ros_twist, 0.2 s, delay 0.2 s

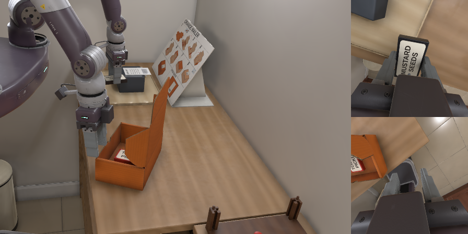R 390 -252 214, 9 -1 -100, -16 -99 0, 44. L 321 361 125, -1 3 -100, 48 -88 -3, 51. Base. Camera 574 -1072 788, 0 87 -49, 99 5 11

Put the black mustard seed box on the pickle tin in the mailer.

right_twist: {linear: {x: 0.000, y: 0.000, z: 0.000}, angular: {x: 0.00, y: 0.00, z: 0.00}}
right_gripper: {position: 0.044}
left_twist: {linear: {x: 0.091, y: -0.279, z: -0.002}, angular: {x: -0.03, y: 0.01, z: -0.48}}
left_gripper: {position: 0.047}
cmd_vel: {linear: {x: 0.000, y: 0.000}, angular: {z: 0.00}}
